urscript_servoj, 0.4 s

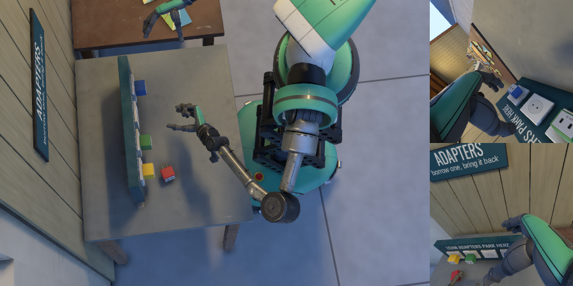R joints 60 48 -43 120 -117 62 -102, 490 -29 412, 3 74 -67, 100 -1 3, 96, tips 15 -12 123, 21 106 124, 4 106 125, -13 107 122, -28 104 102. L joints 15 73 -50 126 16 -7 -61, 442 152 163, 97 -15 -21, 22 90 37, 74, tips 15 -2 124, 24 -91 125, 7 -91 125, -10 -40 65, -21 -39 59. Torso joints 331. Base. Camera 251 910 2073, 2 -33 -94, -99 -10 2
servoj([1.0484, 0.8291, -0.7578, 2.0928, -2.0399, 1.0833, -1.7790]) # right
rq_move(0) # right
set_thumb([0.015, -0.012, 0.123]) # right
set_index([0.021, 0.106, 0.124]) # right
set_middle([0.004, 0.106, 0.125]) # right
set_ring([-0.013, 0.107, 0.122]) # right
set_little([-0.028, 0.104, 0.102]) # right
servoj([0.2659, 1.2672, -0.8724, 2.1904, 0.2764, -0.1285, -1.0699]) # left
rq_move(59) # left
set_thumb([0.015, -0.002, 0.124]) # left
set_index([0.024, -0.091, 0.125]) # left
set_middle([0.007, -0.091, 0.125]) # left
set_ring([-0.010, -0.040, 0.065]) # left
set_little([-0.021, -0.039, 0.059]) # left
set_torso([0.331])
set_base([0.000, 0.000, 0.0000])

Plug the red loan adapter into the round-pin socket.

servoj([1.0488, 0.8286, -0.7585, 2.0925, -2.0413, 1.0840, -1.7785]) # right
servoj([-0.3896, 1.3378, -0.1741, 2.2316, 0.4964, -0.0310, -0.5451]) # left
rq_move(58) # left
set_index([0.023, -0.091, 0.125]) # left
set_ring([-0.010, -0.041, 0.066]) # left
set_little([-0.022, -0.039, 0.059]) # left
set_base([0.000, 0.000, 0.0001])
